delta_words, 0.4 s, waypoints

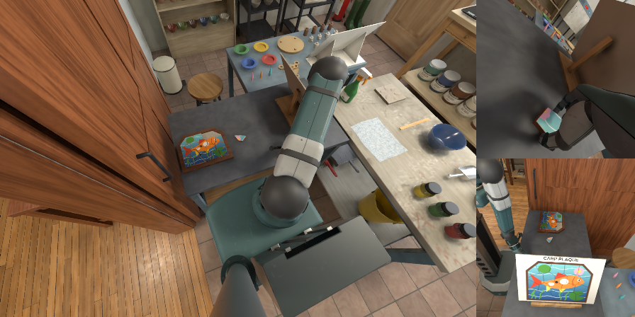R 270 921 510, 9 100 -2, 28 0 96, 29, tips 15 16 125, 15 74 125, 7 44 72. Base. Camera 937, 0 90 43, 100 0 0

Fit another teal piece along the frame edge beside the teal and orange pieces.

R left 2 tipnear 1 ccw 21 tipright 17 close 15t500506499i501496499m500500498 B500500500
